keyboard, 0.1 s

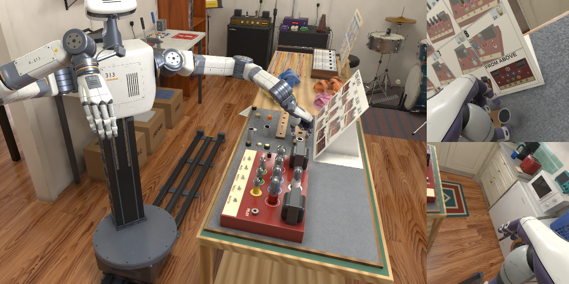R -288 452 844, 0 100 0, 50 0 -86, 96, tips 15 -12 123, 21 106 124, 4 106 125, -13 107 122, -28 104 102. L 377 711 1249, 0 100 0, -100 0 -9, 23, tips 15 -20 124, 15 -73 126, 6 -44 74, -10 -40 66, -22 -39 60. Base. Camera 788, 1 51 86, 100 -2 0

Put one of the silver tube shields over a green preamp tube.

L> f5 x1
